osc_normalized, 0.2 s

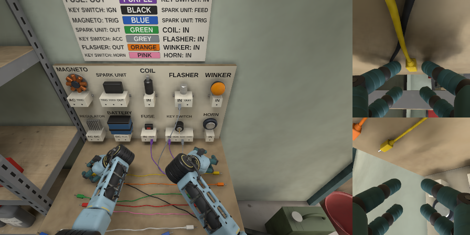R 545 -123 925, 60 -51 -62, 65 76 0, 23, tips 19 -20 131, 19 19 131, -19 20 131, -19 -19 131. L 535 371 848, 10 78 -62, -99 13 0, 24, tips 19 20 131, 19 -20 131, -19 -19 131, -19 19 131. Base. Head 0 41. Camera 138 1 1500, 75 0 -66, 0 -100 0

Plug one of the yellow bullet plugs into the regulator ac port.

[0.000, 0.000, 0.000, 0.000, 0.000, 0.000, 0.59, 0.000, 0.000, 0.000, 0.000, 0.000, 0.000, 0.000, 0.000, 0.000, 0.000, 0.000, 0.000, 0.002, 0.005, 0.001, 0.000, 0.000, 0.000, 0.57, 0.000, 0.000, 0.000, 0.000, 0.000, 0.000, 0.000, 0.000, 0.000, 0.000, 0.000, 0.000, 0.000, 0.000, 0.000, 0.000, 0.000]
